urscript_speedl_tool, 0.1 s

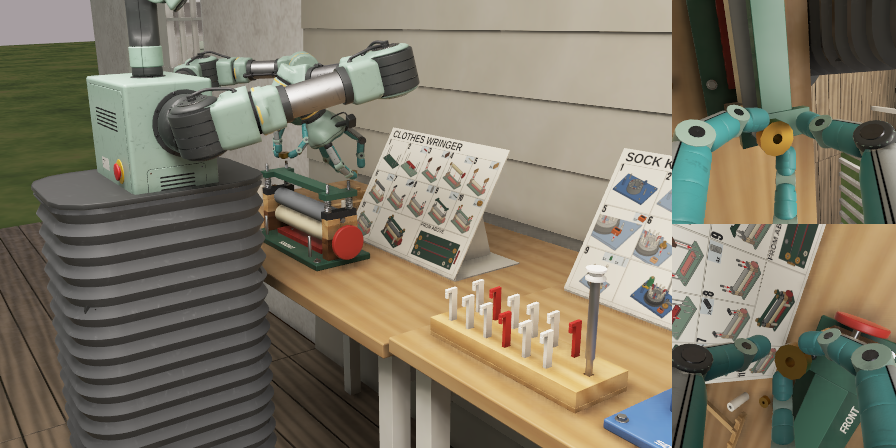R 26 349 1626, 52 84 15, -80 54 -25, 29, tips 0 -21 145, 21 10 146, -21 10 146. L -148 349 1869, -24 85 -47, -42 -53 -74, 27, tips 0 20 145, 20 -10 146, -20 -10 146. Base. Camera 566, -1 28 96, 100 3 0

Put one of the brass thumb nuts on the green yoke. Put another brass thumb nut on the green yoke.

speedl(in_tool([-0.002, 0.016, -0.008, 0.00, 0.00, 0.00]), a=5) # right
rq_move(230) # right
set_thumb([0.000, 0.000, 0.000]) # right
set_index([0.000, 0.000, 0.000]) # right
set_middle([0.000, 0.000, 0.000]) # right
speedl(in_tool([-0.002, -0.022, -0.003, 0.00, 0.00, 0.00]), a=5) # left
rq_move(232) # left
set_thumb([0.000, 0.000, 0.000]) # left
set_index([0.000, 0.000, 0.000]) # left
set_middle([0.000, 0.000, 0.000]) # left
set_base([0.000, 0.000, 0.00])
